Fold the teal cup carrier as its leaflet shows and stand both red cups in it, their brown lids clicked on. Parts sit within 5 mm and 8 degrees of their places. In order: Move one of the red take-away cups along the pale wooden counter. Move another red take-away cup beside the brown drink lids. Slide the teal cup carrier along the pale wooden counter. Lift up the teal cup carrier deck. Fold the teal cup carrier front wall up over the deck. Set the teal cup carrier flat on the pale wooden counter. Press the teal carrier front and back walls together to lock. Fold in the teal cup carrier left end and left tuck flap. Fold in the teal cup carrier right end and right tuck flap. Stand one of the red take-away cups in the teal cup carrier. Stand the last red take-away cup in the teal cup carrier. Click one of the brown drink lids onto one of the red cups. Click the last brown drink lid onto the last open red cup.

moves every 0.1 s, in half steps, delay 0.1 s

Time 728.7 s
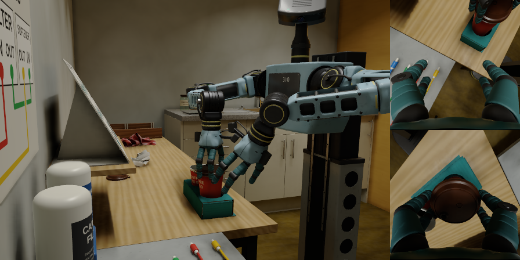C509 R512571507500600500463500407079t519452631i519548631m481549632r481454631e504516583 L525563460464586536571500571099t518558631i519442631m481442631r481558631e617503419

R507518500500508500500
R507524500
R504524502t500509500i500486500m500485500r500514500
Rt500503500i500495500m500495500r500505500
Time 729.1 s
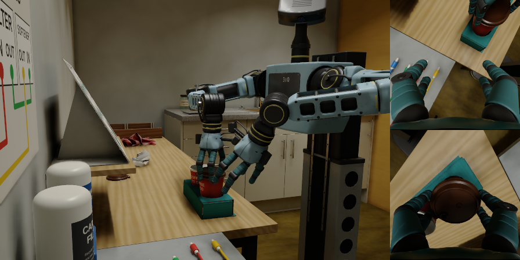C509 R513573506500600500460500408079t519452631i519548631m481549632r481454631e504517582 L525563460464586536571500571099t518558631i519442631m481442631r481558631e617503419

R502508503t500499500i500501500m500501500r500499500
Rt500497500i500503500m500503500r500497500
Rt500495500i500505500m500505500r500495500
Rt500490500i500509500m500510500r500488500
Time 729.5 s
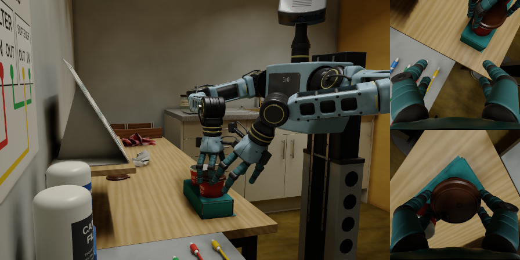C509 R513575506500600500459500409083t519450631i519550631m481551631r481452631e504518582 L525563460464586536571500571099t518558631i519442631m481442631r481558631e617503419

Rt500492500m500508500r500490500
Rt500496500i500505500m500503500r500494500
Ri500501500
hold
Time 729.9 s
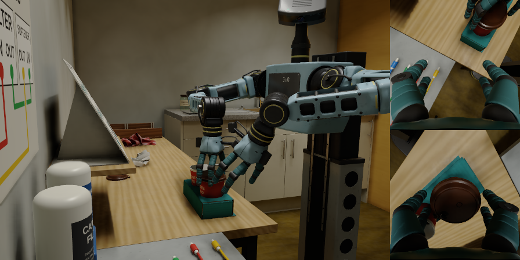C509 R513575506500600500459500409100t519442631i519558631m481560631r481442631e504518582 L525563460464586536571500571099t518558631i519442631m481442631r481558631e617503419

hold
R501454502500502500500
R498414504500504500500
R484404522500518500500
